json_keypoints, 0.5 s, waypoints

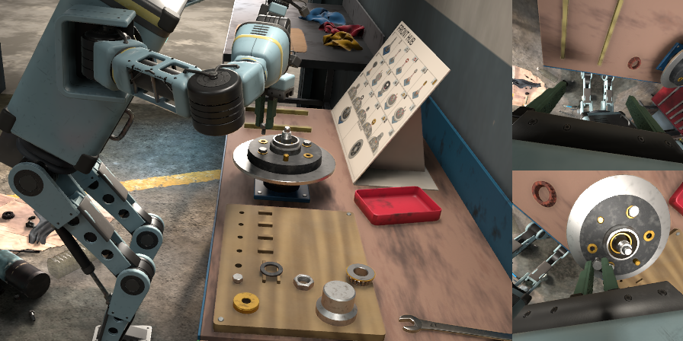R 415 -199 144, 0 0 -100, 85 -53 0, 16. L 419 226 209, -24 -27 -93, 5 -96 27, 110. Base. Camera 345 -1474 654, 4 89 -45, 100 -1 7
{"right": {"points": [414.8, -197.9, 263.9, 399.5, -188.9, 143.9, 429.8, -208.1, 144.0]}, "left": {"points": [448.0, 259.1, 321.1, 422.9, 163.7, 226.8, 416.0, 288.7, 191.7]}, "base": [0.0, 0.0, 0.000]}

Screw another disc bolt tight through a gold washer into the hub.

{"right": {"points": [416.9, -179.8, 258.7, 408.0, -174.8, 138.7, 425.7, -184.8, 138.7]}, "left": {"points": [447.8, 258.9, 321.2, 422.7, 163.5, 227.0, 415.8, 288.4, 191.9]}, "base": [0.0, -0.2, 0.000]}
